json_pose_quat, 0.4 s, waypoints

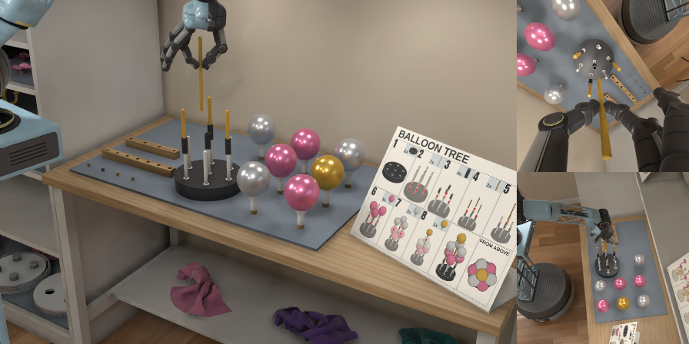R 700 20 378, 1 18 -98, -81 58 10, 3, tips 0 -16 175, 30 94 176, 0 10 177, -30 94 176. Camera -535 -1323 910, 67 61 -43, 68 -74 0
{"arm": {"position": [0.700, 0.020, 0.378], "rotation": [0.044, -0.450, 0.889, 0.079], "gripper": 0.003, "thumb": [0.000, -0.016, 0.175], "index": [0.030, 0.094, 0.176], "middle": [0.000, 0.010, 0.177], "ring": [-0.030, 0.094, 0.176]}}

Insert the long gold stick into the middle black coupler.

{"arm": {"position": [0.699, 0.000, 0.374], "rotation": [0.042, -0.426, 0.900, 0.077], "gripper": 0.000, "thumb": [0.000, 0.003, 0.166], "index": [0.030, 0.094, 0.177], "middle": [0.000, -0.019, 0.160]}}
